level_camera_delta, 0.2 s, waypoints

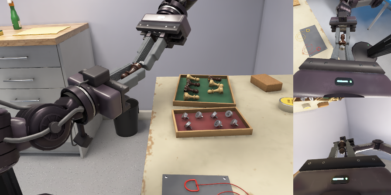R -36 159 462, 62 -11 78, -78 -13 61, 26. L -14 147 488, -50 61 -62, -78 0 63, 19. Camera 350, -2 43 90, 100 5 0

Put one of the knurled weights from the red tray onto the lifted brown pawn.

R502500501568486583474 L500501501501500501481
